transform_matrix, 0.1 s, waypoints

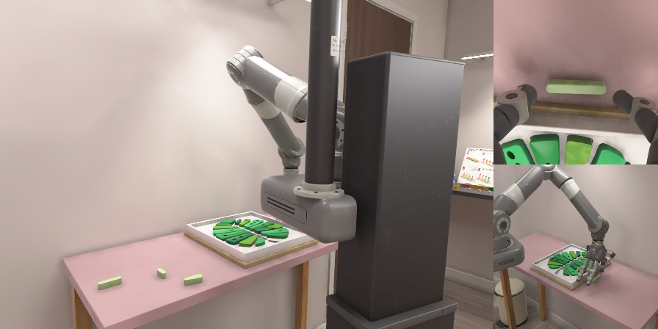R 525 -153 895, -1 0 -100, -94 -33 1, 87, tips 0 -57 176, 30 124 157, 0 54 178, -30 125 157. Base. Camera -535 515 1259, 91 -41 -12, -41 -91 1
matrix: 0.328 -0.944 -0.012 0.525 -0.945 -0.328 -0.005 -0.153 0.001 0.013 -1.000 0.895; gripper: 0.087; thumb: 0.000 -0.057 0.176; index: 0.030 0.124 0.157; middle: 0.000 0.054 0.178; ring: -0.030 0.125 0.157
base: 0.000 0.000 0.000

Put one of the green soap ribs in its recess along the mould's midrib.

matrix: 0.331 -0.944 -0.007 0.524 -0.944 -0.331 -0.004 -0.153 0.002 0.008 -1.000 0.880
